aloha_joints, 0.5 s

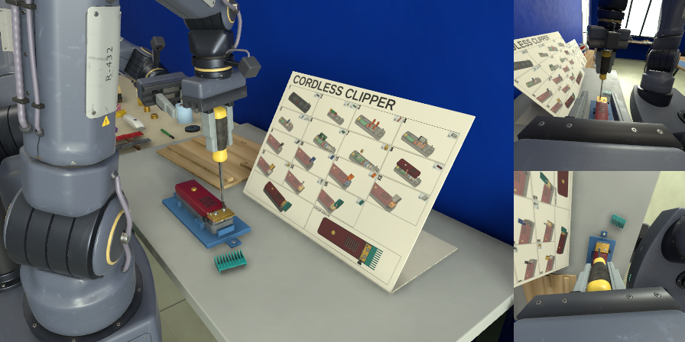R joints -48 15 -14 108 -14 69 115, 344 -62 196, 0 0 -100, -96 -27 0, 29. L joints 67 26 61 121 38 60 60, 355 103 214, 0 -97 -26, -100 0 0, 42. Torso joints 533. Base. Camera 17 -665 469, 50 74 -44, 82 -57 -3
[1.163, 0.447, 1.067, 2.106, 0.662, 1.046, 1.047, 0.38, -0.842, 0.266, -0.253, 1.892, -0.242, 1.198, 2.001, 0.26, 0.533, 0.000, 0.000, 0.000]

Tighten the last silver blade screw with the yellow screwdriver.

[1.163, 0.447, 1.067, 2.107, 0.662, 1.045, 1.046, 0.38, -0.703, 0.265, -0.088, 1.884, -0.278, 1.211, 0.939, 0.11, 0.533, 0.000, 0.000, 0.000]
